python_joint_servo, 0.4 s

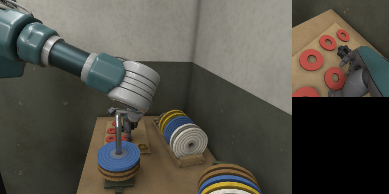R joints 66 36 -108 90 91 -25 -29, 459 -11 32, -6 2 -100, 26 97 0, 39, tips 15 9 124, 15 84 126, 7 44 74, -10 40 66, -22 39 60. Torso joints 777. Base. Camera 135 -718 527, 48 80 -36, 86 -50 4
arm.servo_j([1.153, 0.637, -1.883, 1.579, 1.584, -0.442, -0.500])
arm.gripper.move(0.039)
arm.move_thumb(0.015, 0.009, 0.124)
arm.move_index(0.015, 0.084, 0.126)
arm.move_middle(0.007, 0.044, 0.074)
arm.move_ring(-0.010, 0.040, 0.066)
arm.move_little(-0.022, 0.039, 0.060)
torso.move(0.777)
base.move(0.000, 0.000, 0.000)

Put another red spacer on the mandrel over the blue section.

arm.servo_j([1.127, 0.626, -1.877, 1.548, 1.596, -0.433, -0.532])
arm.gripper.move(0.040)
arm.move_thumb(0.015, 0.010, 0.124)
arm.move_little(-0.021, 0.039, 0.060)
